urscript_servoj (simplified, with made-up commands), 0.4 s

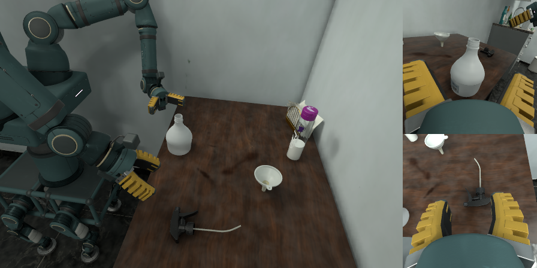R joints 21 31 -3 111 131 16 14, 622 -347 191, 75 11 -65, 13 -99 -2, 56. L joints 22 61 9 115 111 66 -11, 564 50 125, 61 -79 1, -79 -61 1, 87. Torso joints 116. Camera 774 -708 642, -8 77 -64, 99 14 4
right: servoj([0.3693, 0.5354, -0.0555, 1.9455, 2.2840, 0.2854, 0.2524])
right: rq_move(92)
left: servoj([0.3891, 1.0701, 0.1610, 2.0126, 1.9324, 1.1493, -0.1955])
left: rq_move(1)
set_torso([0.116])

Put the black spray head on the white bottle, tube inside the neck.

right: servoj([0.3129, 0.8325, -0.0781, 1.5900, 2.3449, 0.0635, 0.3156])
right: rq_move(97)
left: servoj([0.3918, 1.1681, 0.1774, 2.0009, 2.0263, 1.2037, -0.3300])
